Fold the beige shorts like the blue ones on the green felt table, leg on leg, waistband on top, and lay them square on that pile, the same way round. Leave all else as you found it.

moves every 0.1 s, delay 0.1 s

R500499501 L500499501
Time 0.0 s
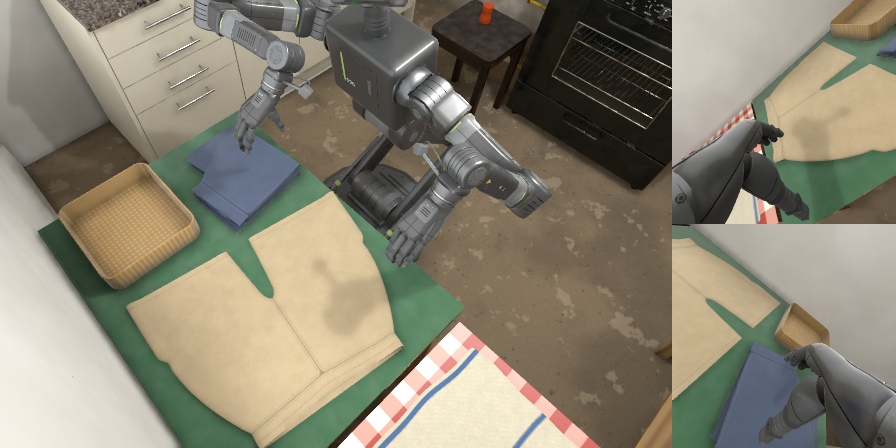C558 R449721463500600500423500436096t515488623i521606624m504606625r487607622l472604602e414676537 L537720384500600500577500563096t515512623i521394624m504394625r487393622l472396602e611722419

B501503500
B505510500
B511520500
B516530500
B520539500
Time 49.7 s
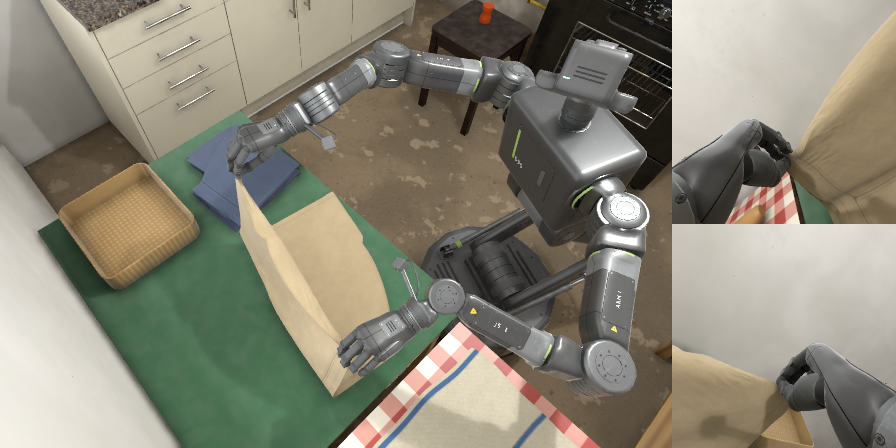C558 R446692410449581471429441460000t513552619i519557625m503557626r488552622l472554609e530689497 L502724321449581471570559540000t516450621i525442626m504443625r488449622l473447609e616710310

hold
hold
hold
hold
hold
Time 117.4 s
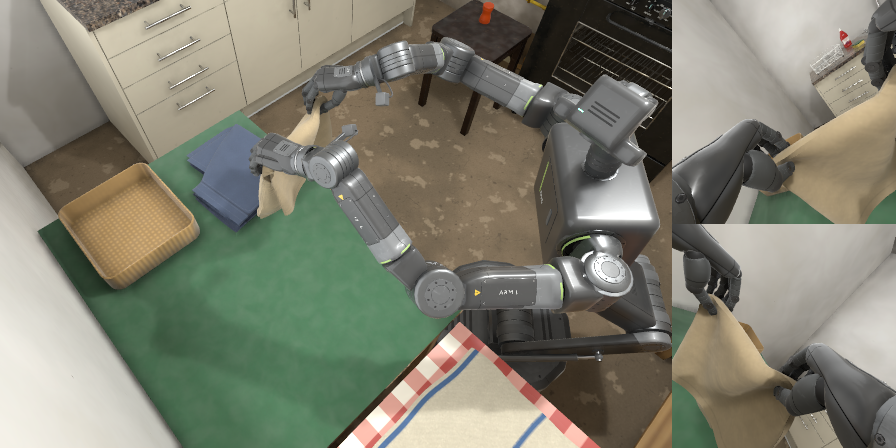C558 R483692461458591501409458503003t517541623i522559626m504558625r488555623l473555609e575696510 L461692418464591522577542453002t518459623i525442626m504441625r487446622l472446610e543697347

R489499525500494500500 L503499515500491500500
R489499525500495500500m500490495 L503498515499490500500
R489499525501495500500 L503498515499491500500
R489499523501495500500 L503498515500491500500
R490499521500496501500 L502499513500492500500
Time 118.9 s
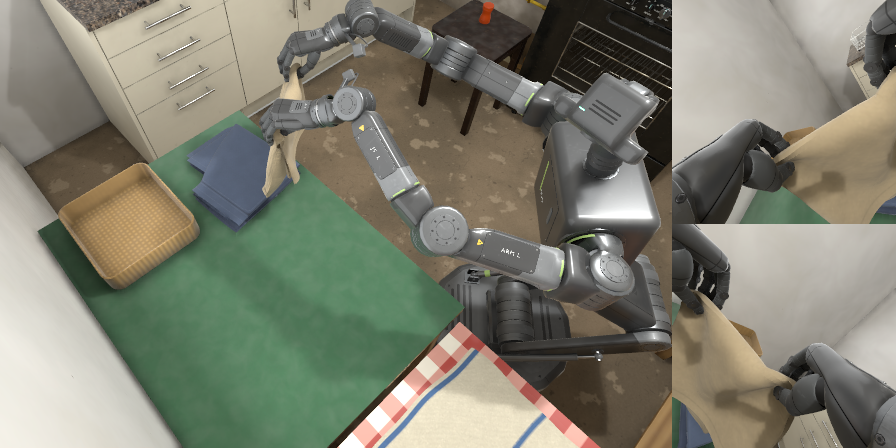C558 R469691487458590491411457483003t517541623i522559626m504558625r488555623l473555609e576697511 L463691439458590508589543483002t518459623i525442626m504441625r487446622l472446610e547687369

hold
hold
hold
hold
hold
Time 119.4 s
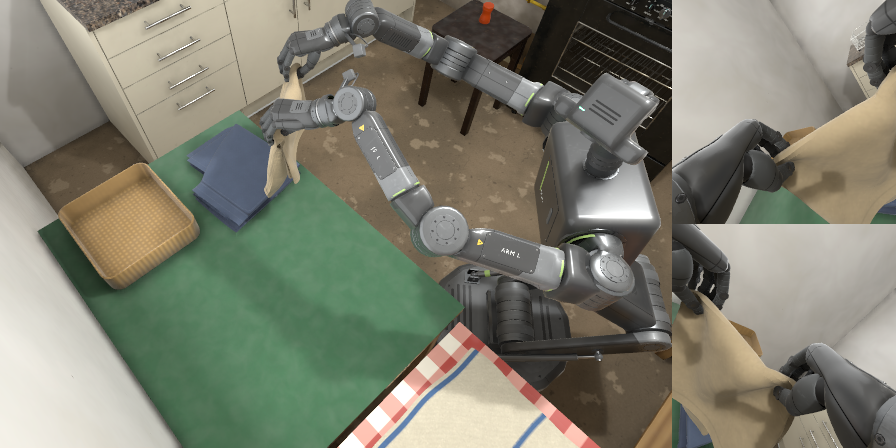C558 R469691487458590491411457483003t517541623i522559626m504558625r488555623l473555609e576697511 L463691439458590508589543483002t518459623i525442626m504441625r487446622l472446610e547687369

hold
hold
hold
hold
hold
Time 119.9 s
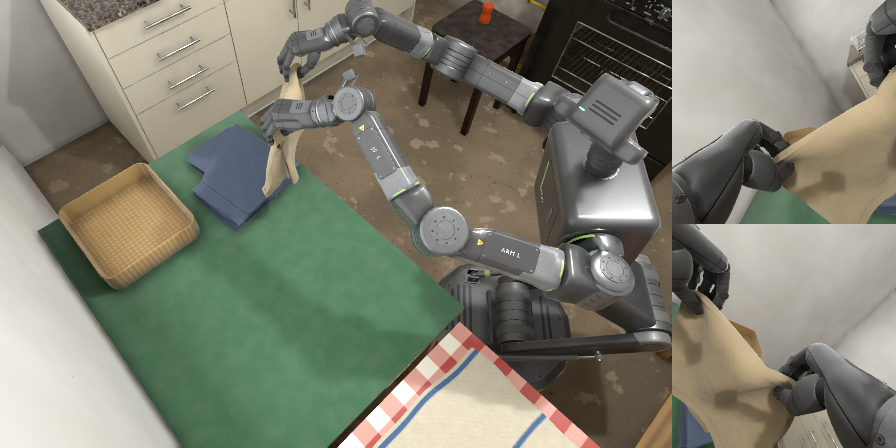C558 R469691487458590491411457483003t517541623i522559626m504558625r488555623l473555609e576697511 L463691439458590508589543483002t518459623i525442626m504441625r487446622l472446610e547687369

hold
hold
hold
hold
hold
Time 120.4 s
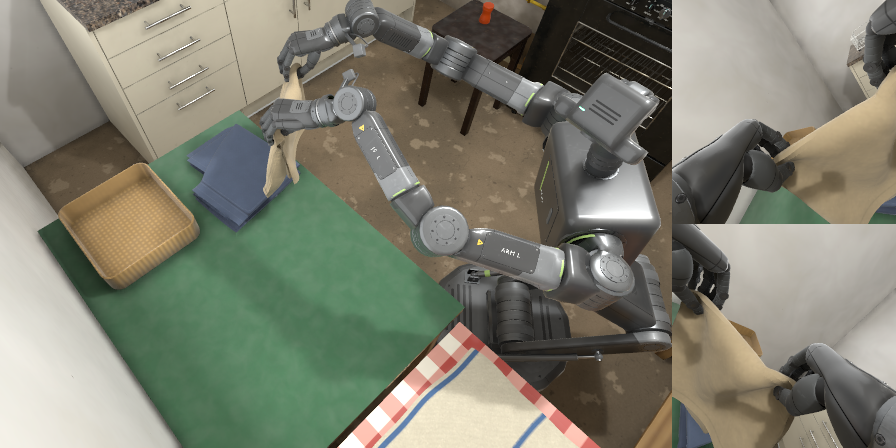C558 R469691487458590491411457483003t517541623i522559626m504558625r488555623l473555609e576697511 L463691439458590508589543483002t518459623i525442626m504441625r487446622l472446610e547687369

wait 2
B500499501
B501496503
B502491506
B502486510
B503481514
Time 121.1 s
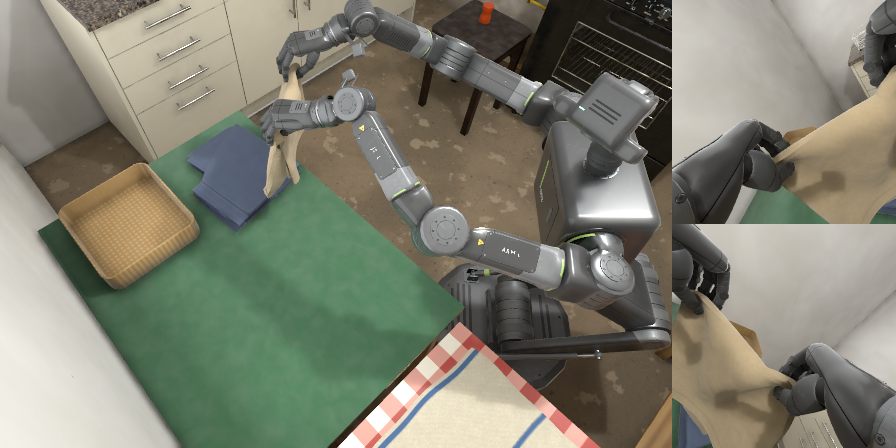C558 R468691487458590491412457481003t518541623i522559626m504558625r488555623l473555609e574697514 L462691439458590508589543484002t518459623i525442626m504441625r487446622l472446610e548687371

B504476517
B505472520
B506468523
B507464526
B508459530
